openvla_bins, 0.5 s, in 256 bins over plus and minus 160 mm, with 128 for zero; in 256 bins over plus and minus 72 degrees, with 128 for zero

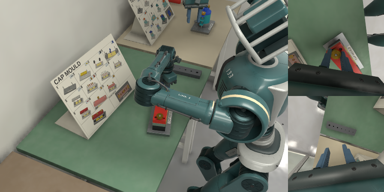R 241 -372 1508, -1 74 67, -99 9 -11, 39. L 93 -24 1428, -1 74 68, 54 57 -62, 27. Base. Camera 1046, 1 -74 -68

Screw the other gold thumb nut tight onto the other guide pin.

128 128 128 128 128 128 91 128 128 128 128 201 196 0 128 128 128
